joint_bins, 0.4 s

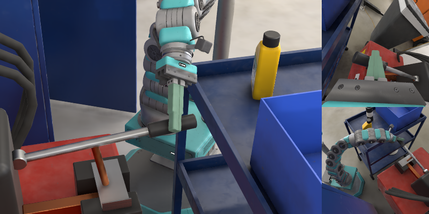R joints 4 1 -17 14 52 19 130, 614 335 256, 74 40 -54, 66 -57 48, 0. Torso joints 211. Camera 1366 717 929, -70 -39 -60, -50 86 3

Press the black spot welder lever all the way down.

152 135 133 109 112 142 156 0 128
